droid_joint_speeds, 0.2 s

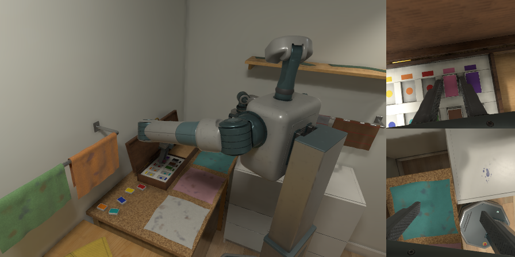R joints 42 59 -42 122 72 -105 -47, 484 -359 215, 0 0 -100, -99 -14 0, 128. L joints 75 16 -105 73 65 -68 92, 720 102 66, 23 12 -97, 43 -90 0, 37. Torso joints 883. Base. Camera -319 782 910, 66 -60 -44, -65 -75 4

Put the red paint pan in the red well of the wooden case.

[0.00, 0.00, 0.00, 0.00, 0.00, 0.00, 0.00, 0.00, 0.19, 0.12, -0.01, 0.27, 0.11, -0.12, 0.06, 0.71, -0.002, 0.000, 0.000, 0.00]
